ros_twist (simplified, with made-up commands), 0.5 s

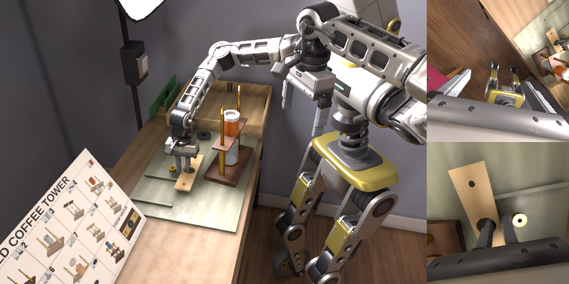R 484 -257 827, 3 6 -100, 84 -55 -1, 21. L 312 138 1247, 0 0 -100, 0 -100 0, 110. Base. Camera 727 667 1664, -29 -74 -60, -93 37 -1

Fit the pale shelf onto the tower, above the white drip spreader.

right_twist: {linear: {x: 0.000, y: 0.000, z: -0.006}, angular: {x: 0.00, y: 0.00, z: 0.00}}
right_gripper: {position: 0.000}
left_twist: {linear: {x: 0.000, y: 0.000, z: 0.000}, angular: {x: 0.00, y: 0.00, z: 0.00}}
left_gripper: {position: 0.110}
cmd_vel: {linear: {x: 0.000, y: 0.000}, angular: {z: 0.000}}
